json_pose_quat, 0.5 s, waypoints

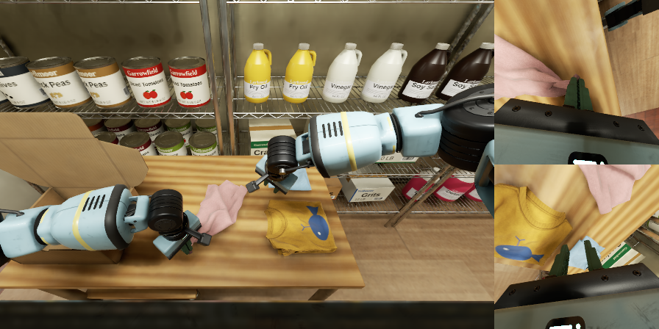R 505 -80 956, 34 0 -94, 61 76 23, 29. L 337 178 869, 1 1 -100, -82 58 -1, 2. Base. Head 0 44. Camera 104 0 1439, 72 0 -69, 0 -100 0
{"right": {"position": [0.505, -0.080, 0.956], "rotation": [0.164, 0.339, 0.924, 0.062], "gripper": 0.029}, "left": {"position": [0.337, 0.178, 0.869], "rotation": [0.006, -0.459, 0.888, 0.000], "gripper": 0.002}, "base": [0.000, 0.000, 0.000], "head": [0.001, 0.768]}

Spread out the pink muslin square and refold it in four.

{"right": {"position": [0.505, -0.079, 0.955]}, "left": {"position": [0.343, 0.141, 0.870], "gripper": 0.005}, "base": [-0.005, 0.036, 0.000]}
